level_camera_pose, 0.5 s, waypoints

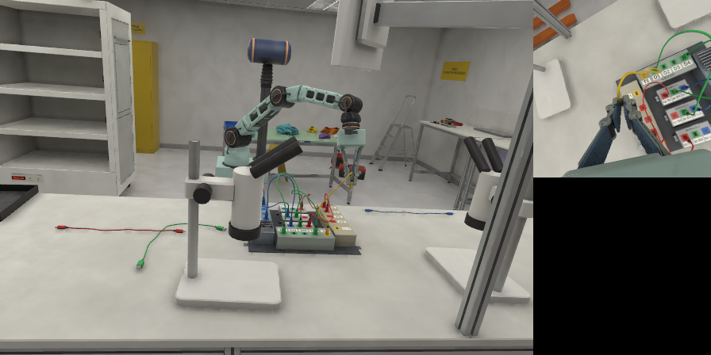R 338 364 1170, 7 92 -38, -99 10 6, 8. Base. Camera 606, 2 31 95, 100 -8 0
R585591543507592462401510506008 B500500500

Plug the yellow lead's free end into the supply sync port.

R577618539504587450400499491000
